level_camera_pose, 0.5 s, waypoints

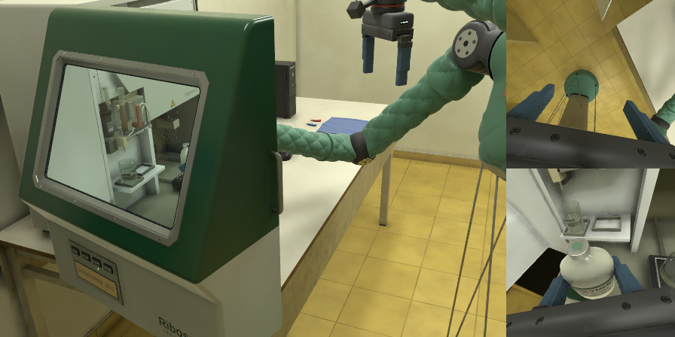R -234 607 1429, -87 50 3, 4 0 100, 61. L 255 253 1024, 0 100 0, -34 0 94, 110. Camera 879, -2 41 91, 100 4 0
R442652607413550503504500600061 L564563506500600500466500594110

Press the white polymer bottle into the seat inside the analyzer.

R426641613420550534539500592051
